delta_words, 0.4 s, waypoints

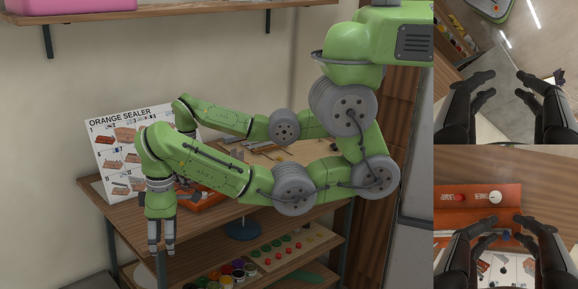R -100 631 1215, 0 100 0, -70 0 -71, 24, tips 18 -20 147, 18 20 147, -18 23 147, -18 -23 146. L -127 572 786, 0 100 0, 2 0 -100, 35, tips 18 25 147, 18 -25 147, -18 -25 147, -18 25 147. Base. Camera 716, 0 38 92, 100 1 0

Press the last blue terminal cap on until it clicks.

R up 11t500500500i500500500m500499500r500502500 L right 0 open 1t500501500i500500500m500500500r500500500 B500500500
